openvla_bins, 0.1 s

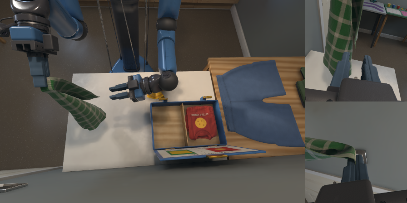R -285 -49 398, 2 98 17, 9 17 -98, 2. L -157 -33 619, -97 20 15, -14 -94 31, 24. Base. Camera 947, 7 -31 -95

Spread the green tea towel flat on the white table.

128 128 128 128 128 128 0 127 128 125 128 130 130 65 128 128 128
